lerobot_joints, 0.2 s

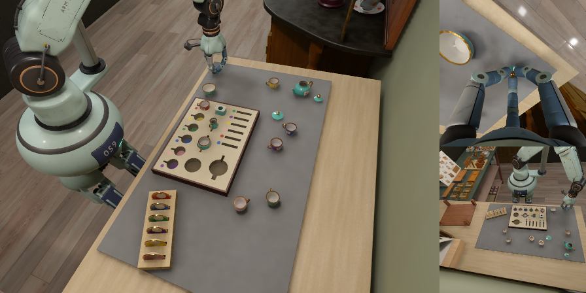R joints -54 39 99 -9 39 -32, 287 422 50, -1 0 -100, -6 100 0, 6, tips 0 -12 146, 10 6 146, -9 6 147. Torso joints 280. Base. Camera 660 -344 682, -28 53 -80, 93 36 -8
{"j1.pos": -53.7, "j2.pos": 38.9, "j3.pos": 99.0, "j4.pos": -9.5, "j5.pos": 38.5, "j6.pos": -32.3, "grip.pos": 4, "thumb_x.pos": 0.0, "thumb_y.pos": -11.5, "thumb_z.pos": 146.4, "index_x.pos": 9.9, "index_y.pos": 5.6, "index_z.pos": 146.3, "middle_x.pos": -9.0, "middle_y.pos": 5.5, "middle_z.pos": 146.8, "t1.pos": 280.3, "forward.pos": 0.0, "left.pos": 0.0, "turn_left.pos": 0.0}

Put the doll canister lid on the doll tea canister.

{"j1.pos": -50.3, "j2.pos": 33.8, "j3.pos": 102.4, "j4.pos": -8.8, "j5.pos": 39.8, "j6.pos": -36.3, "grip.pos": 0, "thumb_x.pos": 0.0, "thumb_y.pos": -3.2, "thumb_z.pos": 142.4, "index_x.pos": -0.6, "index_y.pos": -0.1, "index_z.pos": 140.4, "middle_x.pos": 1.9, "middle_y.pos": -0.9, "middle_z.pos": 140.2, "t1.pos": 280.4, "forward.pos": 0.0, "left.pos": 0.0, "turn_left.pos": 0.0}
